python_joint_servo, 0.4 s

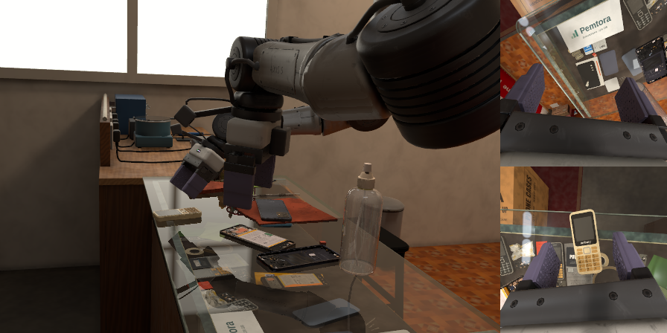R joints -14 29 16 86 56 -48 140, 398 -502 854, 61 14 -78, 22 -98 0, 70. L joints 52 16 -87 104 51 -87 -126, 376 -31 976, 2 -7 -100, -54 -84 5, 94. Torso joints 533. Base. Camera 570 634 1158, -27 -94 -21, -96 27 5
right.servo_j([-0.238, 0.501, 0.278, 1.493, 0.970, -0.838, 2.441])
right.gripper.move(0.070)
left.servo_j([0.899, 0.272, -1.520, 1.810, 0.898, -1.517, -2.197])
left.gripper.move(0.094)
torso.move(0.533)
base.move(0.000, 0.000, 0.000)

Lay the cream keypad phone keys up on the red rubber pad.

right.servo_j([-0.208, 0.492, 0.261, 1.456, 0.961, -0.826, 2.429])
left.servo_j([0.899, 0.273, -1.521, 1.809, 0.898, -1.516, -2.199])
